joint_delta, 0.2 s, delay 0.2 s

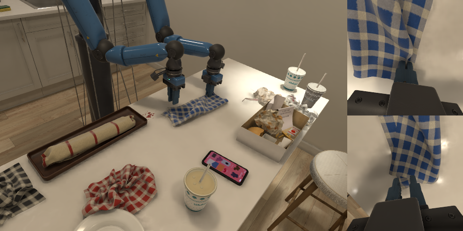R joints -26 20 89 -2 -104 -55, 525 -12 990, 10 0 -100, 98 -18 9, 21. L joints 3 18 81 0 -97 -100, 557 236 934, 4 0 -100, -99 12 -4, 3. Torso joints 809. Base. Camera 1043 -650 1560, -49 61 -63, 73 67 9

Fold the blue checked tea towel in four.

R494512408516558535490 L501501488501509500501 B500500500
